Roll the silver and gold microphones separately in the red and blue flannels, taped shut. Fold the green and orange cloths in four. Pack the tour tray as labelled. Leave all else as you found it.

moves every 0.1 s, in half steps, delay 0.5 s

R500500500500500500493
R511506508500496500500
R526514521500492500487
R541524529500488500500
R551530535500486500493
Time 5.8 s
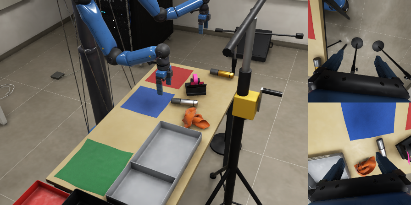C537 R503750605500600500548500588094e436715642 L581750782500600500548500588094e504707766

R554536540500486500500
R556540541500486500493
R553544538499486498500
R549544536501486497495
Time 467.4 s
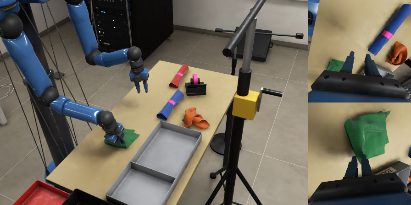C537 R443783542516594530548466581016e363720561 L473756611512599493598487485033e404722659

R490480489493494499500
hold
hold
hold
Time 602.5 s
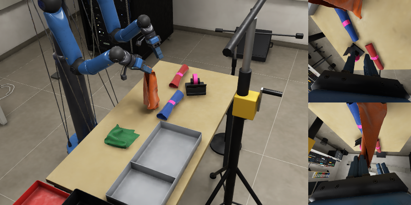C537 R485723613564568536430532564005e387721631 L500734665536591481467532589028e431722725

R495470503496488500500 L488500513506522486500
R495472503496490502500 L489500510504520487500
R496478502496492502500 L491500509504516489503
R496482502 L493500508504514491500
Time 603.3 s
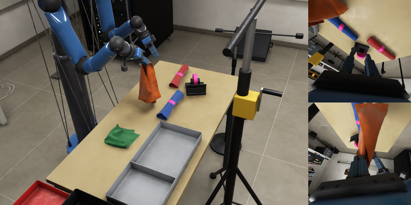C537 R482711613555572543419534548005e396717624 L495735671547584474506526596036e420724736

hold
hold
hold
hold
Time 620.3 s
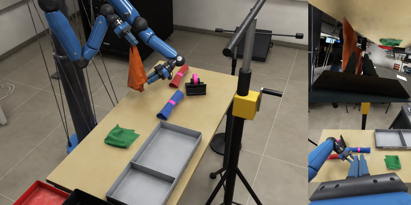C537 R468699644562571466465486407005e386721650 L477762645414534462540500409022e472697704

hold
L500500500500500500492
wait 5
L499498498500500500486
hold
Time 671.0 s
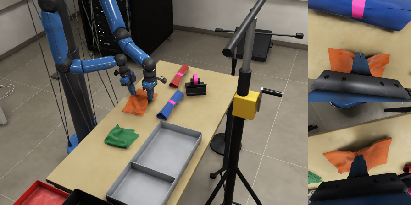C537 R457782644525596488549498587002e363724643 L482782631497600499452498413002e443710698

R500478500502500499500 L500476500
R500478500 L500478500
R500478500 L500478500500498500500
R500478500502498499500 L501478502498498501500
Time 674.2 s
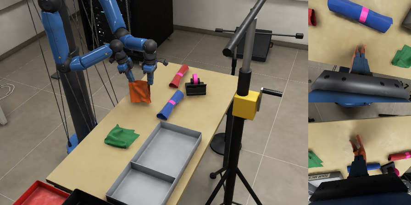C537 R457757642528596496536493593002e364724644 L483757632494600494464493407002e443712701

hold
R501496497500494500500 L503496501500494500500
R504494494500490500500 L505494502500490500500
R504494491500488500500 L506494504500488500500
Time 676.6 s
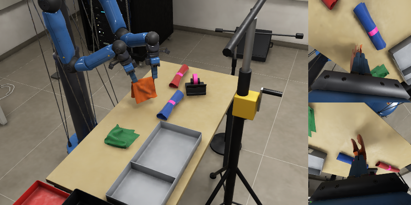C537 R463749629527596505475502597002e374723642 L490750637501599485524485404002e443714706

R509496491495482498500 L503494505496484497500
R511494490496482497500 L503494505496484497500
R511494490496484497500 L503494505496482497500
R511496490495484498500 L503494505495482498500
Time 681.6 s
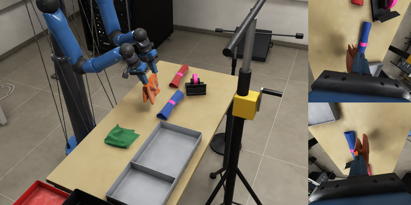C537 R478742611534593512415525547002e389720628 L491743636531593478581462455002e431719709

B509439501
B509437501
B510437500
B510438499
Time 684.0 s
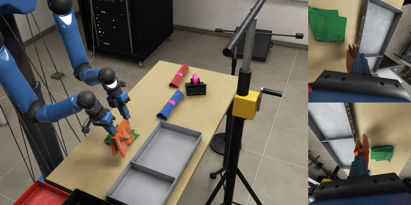C537 R442742514534593513415524547002e354720532 L456743540531593479581463455002e396719613

B501492500
B501492500
B502491500
B502490500
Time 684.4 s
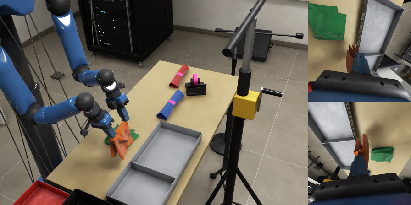C537 R441742511534593513415524547002e353720529 L455743536531593479581463455002e395719610

B502490500
B501490500
B501490500
B501489500
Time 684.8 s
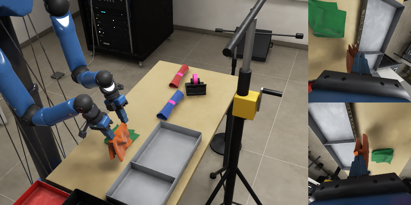C537 R440742508534593513415524547002e352720526 L454743533531593479581463455002e394719607

B502489500
B502490500
B502490500
B501490500
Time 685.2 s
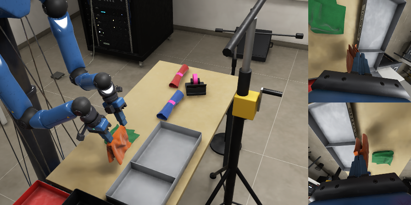C537 R439742503534593513415524547002e350720521 L452743529531593479581463455002e392719602

B501491500
B501491500
B502491500
B502492500
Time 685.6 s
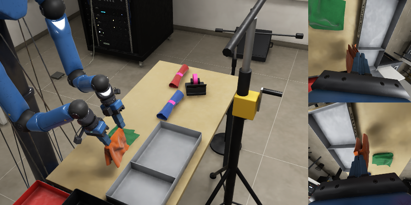C537 R437742499534593513415525547002e348720517 L451743524531593479581463455002e391719598

B501493500
B501493500
B501493500
B501494500
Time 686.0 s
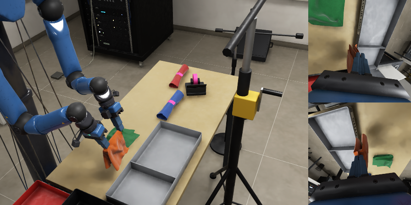C537 R436742495534593513415524547002e347720513 L449743520531593479581463455002e389719594

B500496500
B500497500
B501497500
hold
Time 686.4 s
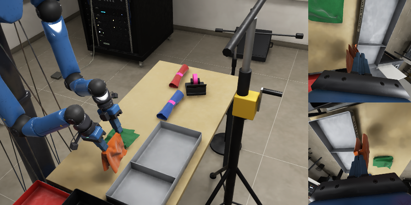C537 R434742491534593513415524547002e346720510 L448743517531593479581463455002e388719590

B500499500
hold
hold
hold
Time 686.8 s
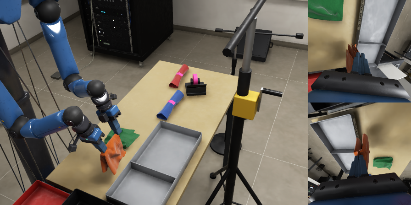C537 R433742489534593513415524547002e345720508 L447743515531593479581463455002e387719589

hold
hold
hold
hold
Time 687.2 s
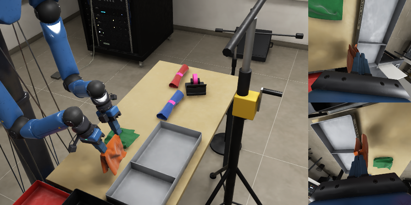C537 R434742489534593513415524547002e345720507 L447743514531593479581463455002e387719588

hold
hold
hold
hold
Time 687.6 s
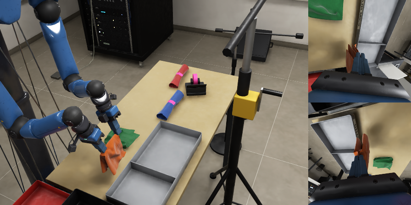C537 R433742489534593513415524547002e345720507 L447743515531593479581463455002e387719588

hold
hold
hold
hold
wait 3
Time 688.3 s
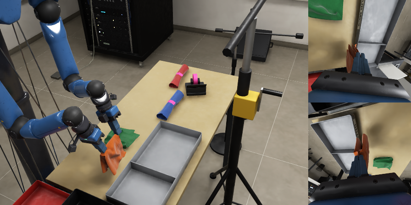C537 R433742489534593513415524547002e345720507 L447743515531593479581463455002e387719588

R506500495 L506500495
R513500487499500498500 L513498487499500498500
R520498481 L520498481
R522498478499500498500 L522500478499500498500
R526500476499500498500 L527498473
R528498475498500496500 L527498473498500496500
R529498472 L529498472
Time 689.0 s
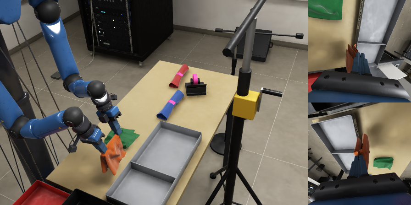C537 R434742488534593513415525547002e345720507 L448743514531593479581462455002e388719587

R530498471496500497500 L530498471496500497500
R530498471 L532498470
R530498471498500496500 L533498472498500496500
R530498471 L531498473
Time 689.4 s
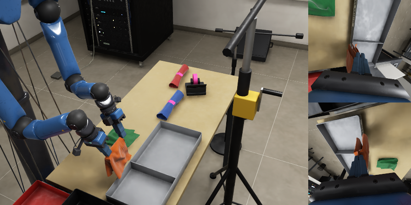C537 R440742483536593512416526547002e350718504 L454743508532592478580461455002e391717583

R531500473498500496500 L531498473498500496500
R529498474 L529498474
R527498478 L527500478498500496500
R528498479498500496500 L527498478
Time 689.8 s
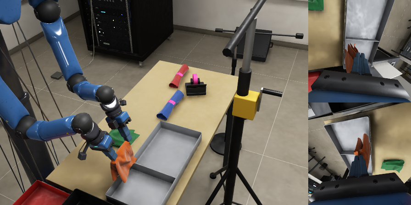C537 R447742476537592511416528547002e355715501 L460743502534591477580459456002e395714578

R528500479 L527498478
R527500478496502497500 L528500479497500499500
R529500477 L529500478496500497500
R529502478499500498500 L529500478498500496500
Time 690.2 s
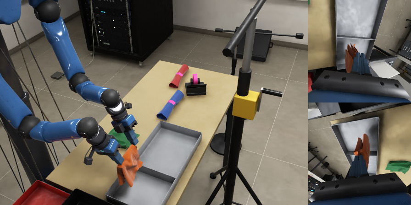C537 R453742471539592510417530547002e360712497 L467743496536590476579457456002e400710573

R529500478498500496500 L529500478498500496500
R529500478498500496500 L531500478498500496500
R529500478498500496500 L529500478498500496500
R528500479 L528502479
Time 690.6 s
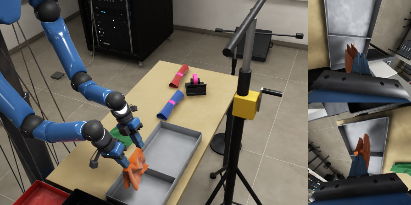C537 R460742466541591508418532547002e365709495 L474743491537589475578455457002e404706568

R526502480499500498500 L526502480499500498500
R524502481498500496500 L525500483498500496500
R523500484 L521500485
R521500487 L518500487
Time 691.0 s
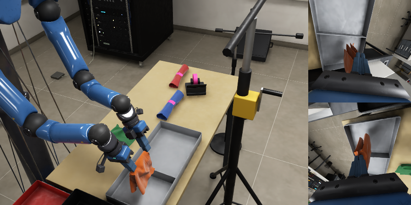C537 R467743461542590508418534546002e370704491 L481743486539588474577453457002e408702564

R517500489499500498500 L517500489499500498500
R513500491 L513500491
R508500494 L510498493
R504498496 L505500497
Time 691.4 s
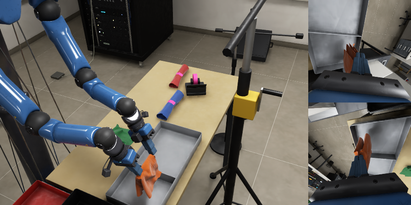C537 R472743456544590507419536546002e375699488 L487744481541587473576451457002e412696560

hold
hold
hold
hold
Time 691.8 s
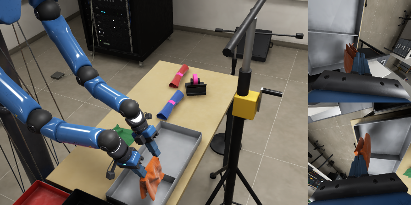C537 R476744454545589507419537546002e378696486 L490744479542587473576450457002e415692557

hold
hold
R500508500e498510501 L498506501e499512503
R500522500e498524501 L498522501e499526503
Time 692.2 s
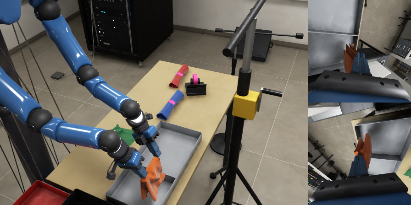C537 R477744453545589507419537546002e379695486 L491744479542587473576450457002e416691557

R500536500e498538501 L500538500e499538503
R500546500e498544501 L502546499e501544502
R500548500e498546501 L502548499e499546503
R500542500e498544501 L500542500e499546503
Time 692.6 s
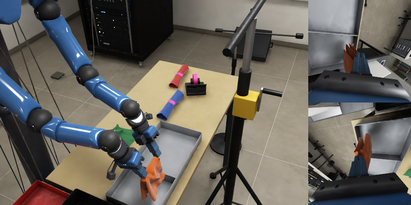C537 R476744453545589507419537546002e379695486 L491744479542587473576450457002e416691557

R500528500e500536500 L498528501e499538503
R498510501 L498510501
hold
hold
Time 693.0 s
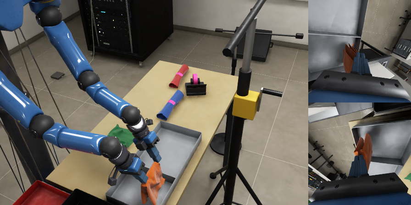C537 R476751453545589507419537546002e379702486 L490752479542587473576450457002e416698557

hold
hold
hold
hold
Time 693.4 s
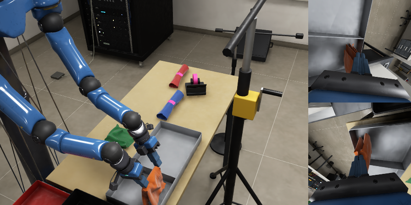C537 R477758453545589507419537546002e379710486 L491759479542587473576450458002e415706557

hold
hold
R497504504499500498500 L496504502499500498500
R494510505 L493510504
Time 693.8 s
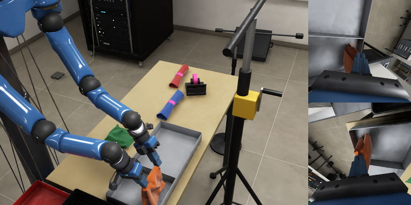C537 R476758453545589507419537546002e379709486 L490759479542587473576450457002e416706557

R489514505497500499500 L490512507498500496500
R487512506496500497500 L488514508
R487512509 L486514507497500499500
R486512507499500498500 L484512508497500499500
R484512508 L482510509499500498500
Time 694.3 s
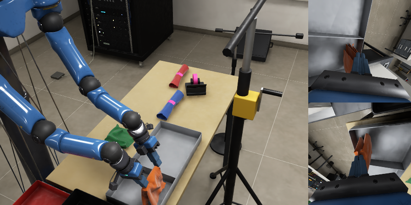C537 R476758453545589507419537546002e379710486 L490759479542587473576450458002e415706557

R482510509499500498500 L482512509
R481512512 L482512509499500498500
R483512511 L483512511
R483512511 L483512511
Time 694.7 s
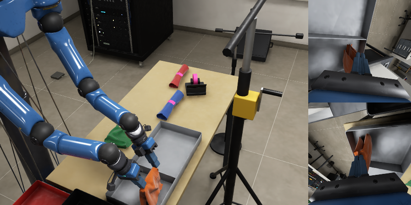C537 R474761455546588505420539545002e375714488 L488762480543586472575448458002e412710559

R482516509 L483514511
R482518509 L483516511
R480518510 L481518512
R481516512 L482516509
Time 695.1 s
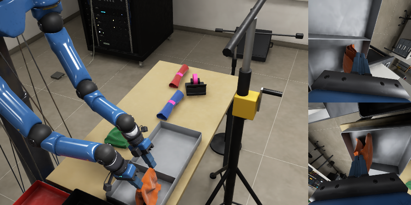C537 R470764457547588505420540545002e371718490 L484765482544585471574447458002e409714562

R485514510 L482516509
R487512506 L487512506
R491510504 L491510504
R495506503 L495506503
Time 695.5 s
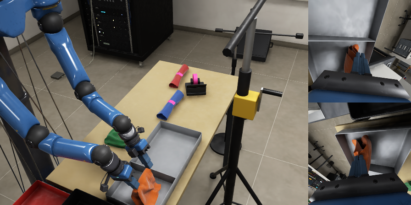C537 R467767459547588505420540545002e367721492 L481768484544585471574447459002e406718565

hold
hold
hold
hold
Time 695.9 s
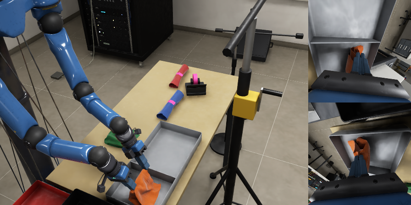C537 R463771461547588505420540545002e364724494 L477772486544585471574447459002e403721568

R493506504 L494506505501500502500
R485512510501500502500 L485512510
R479518513502500504500 L479518511502500504500
R476520514502500504500 L475520513502500504500
R475522513504500503500 L478520513502500504500
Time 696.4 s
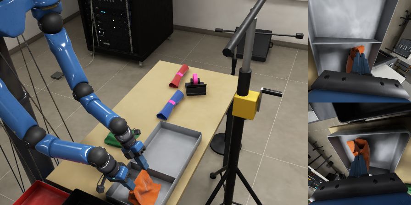C537 R462772462547588505420540545002e363724495 L476772487544585471574447459002e403721568

R477522512504500504500 L478522513503500505500
R480520510 L480520510
R483518511502498504500 L482518509502500504500
R485518510 L483518511
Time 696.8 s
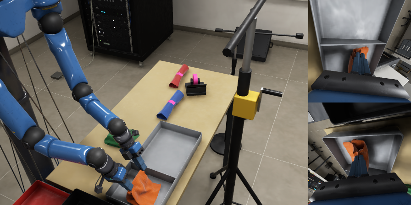C537 R459775464546589506420538545002e361726496 L473776489542586472575449458002e401723570

R485516510502500504500 L485518510502500504500
R486516507 L487516506
R489516505501500502500 L489514505501500502500
R493516504501500502500 L491516504501500502500
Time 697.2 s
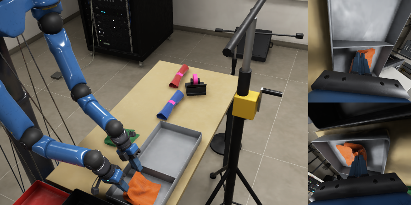C537 R454780466543590508419535546002e357728497 L468780491540588473576452457002e399725572

R495514503 L495516503501500502500
R495516503501500502500 L496516502501500502500
R496516502 L496514502
R498512501 L496510502
